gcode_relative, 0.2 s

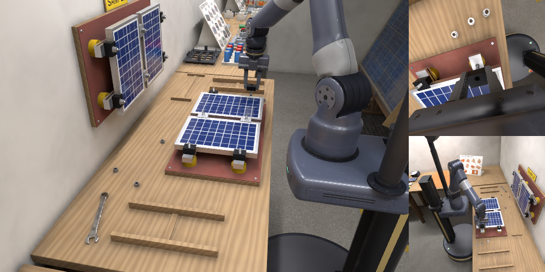R 322 -335 112, 1 0 -100, -100 -1 -1, 35. Base. Camera 258 873 604, 17 -84 -52, -98 -21 1

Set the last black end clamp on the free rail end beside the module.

G91 G1 X0.1 Y-0.4 Z-10.4 A0.0 B0.0 C0.0 S28.4
